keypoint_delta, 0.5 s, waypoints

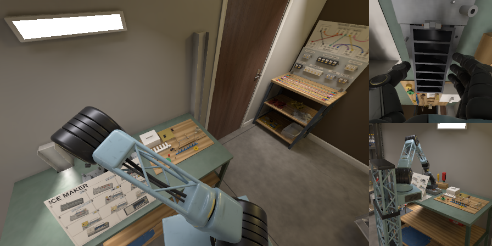R -450 840 489, 25 96 15, -51 0 86, 99, tips 0 -62 176, 30 60 178, 0 60 178, -30 60 178. Base. Camera 928, 0 69 73, 100 0 0

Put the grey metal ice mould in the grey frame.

R500500500491501515508501487t500508500i500491500m500491500r500491500
